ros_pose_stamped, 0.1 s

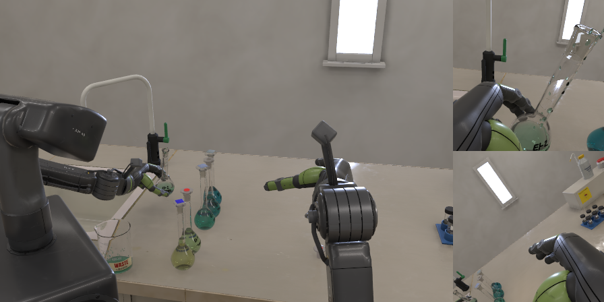R 435 -109 1281, -5 94 -34, 100 7 2, 96, tips 15 -12 123, 21 106 124, 4 106 125, -13 107 122, -28 104 102. L 484 543 974, 76 -12 -64, -40 -86 -31, 51, tips 15 -14 124, 24 -79 126, 7 -82 125, -10 -43 56, -22 -42 51. Camera -63 -669 1641, 50 78 -39, 84 -54 -1
right_pose: {position: {x: 0.4348, y: -0.1093, z: 1.2812}, orientation: {x: -0.553, y: -0.602, z: -0.400, w: 0.413}}
right_gripper: {position: 0.0960}
right_thumb: {thumb_x: 0.0149, thumb_y: -0.0120, thumb_z: 0.1231}
right_index: {index_x: 0.0211, index_y: 0.1056, index_z: 0.1242}
right_middle: {middle_x: 0.0039, middle_y: 0.1063, middle_z: 0.1253}
right_ring: {ring_x: -0.0126, ring_y: 0.1067, ring_z: 0.1216}
right_little: {little_x: -0.0282, little_y: 0.1043, little_z: 0.1022}
left_pose: {position: {x: 0.4843, y: 0.5432, z: 0.9741}, orientation: {x: -0.869, y: 0.255, z: -0.421, w: 0.056}}
left_gripper: {position: 0.0513}
left_thumb: {thumb_x: 0.0148, thumb_y: -0.0142, thumb_z: 0.1244}
left_index: {index_x: 0.0240, index_y: -0.0791, index_z: 0.1255}
left_middle: {middle_x: 0.0066, middle_y: -0.0818, middle_z: 0.1252}
left_ring: {ring_x: -0.0097, ring_y: -0.0430, ring_z: 0.0557}
left_little: {little_x: -0.0220, little_y: -0.0417, little_z: 0.0510}

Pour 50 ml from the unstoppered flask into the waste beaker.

right_pose: {position: {x: 0.4346, y: -0.1093, z: 1.2811}, orientation: {x: -0.553, y: -0.602, z: -0.401, w: 0.414}}
left_pose: {position: {x: 0.4970, y: 0.5533, z: 0.9665}, orientation: {x: -0.878, y: 0.215, z: -0.427, w: 0.020}}
left_gripper: {position: 0.0363}
left_thumb: {thumb_x: 0.0164, thumb_y: -0.0369, thumb_z: 0.1202}
left_index: {index_x: 0.0227, index_y: -0.0683, index_z: 0.1243}
left_middle: {middle_x: 0.0064, middle_y: -0.0705, middle_z: 0.1231}
left_ring: {ring_x: -0.0098, ring_y: -0.0432, ring_z: 0.0556}
left_little: {little_x: -0.0217, little_y: -0.0417, little_z: 0.0509}
